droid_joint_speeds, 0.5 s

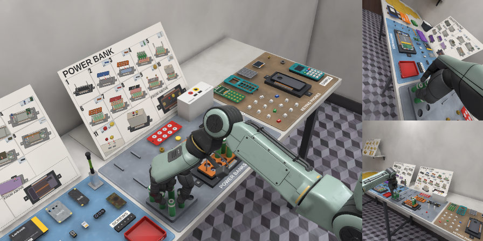R joints -6 -6 109 28 -77 -48, 468 149 895, 0 1 -100, 58 81 1, 13, tips 19 33 148, 20 79 150, 8 52 89, -13 48 80. Torso joints 780. Base. Camera -53 497 1665, 62 -46 -64, -62 -79 -3

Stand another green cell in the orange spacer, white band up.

[0.00, 0.00, -0.01, 0.00, 0.01, -0.01, 0.94, 0.000, 0.008, 0.000, 0.001, -0.007, 0.000, 0.000, 0.000, 0.000, 0.000, 0.000, 0.000, 0.000, 0.000, 0.000, 0.000]
